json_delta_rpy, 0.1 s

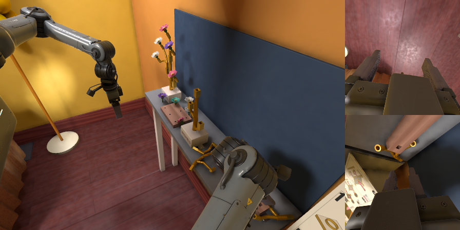R 647 -267 104, 53 -34 -78, 64 76 11, 28. L 350 381 69, 0 0 -100, 0 -100 0, 94. Base. Camera 304 -388 616, 32 70 -64, 90 -43 -3

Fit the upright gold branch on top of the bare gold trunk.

{"right": {"position": {"x": 1.7, "y": -3.8, "z": -2.2}, "rotation": {"roll": -1.4, "pitch": 2.1, "yaw": 3.2}}}
